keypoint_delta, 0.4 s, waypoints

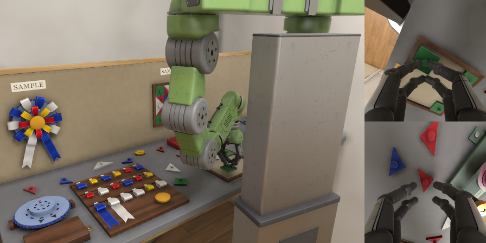R 443 546 1481, 0 100 0, 94 0 -35, 32, tips 18 -24 146, 18 24 146, -18 23 147, -18 -24 147. L 198 535 1099, 0 100 0, -93 0 38, 8, tips 18 11 146, 18 -13 146, -18 -6 146, -18 5 146. Base. Camera 1452, 0 31 95, 100 0 0

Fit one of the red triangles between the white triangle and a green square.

R500514498507500497493500503t500504500i500496500m500494499r500505499 L498512502508500497492500503t500490496i500515494m500515492r500485492 B500500500
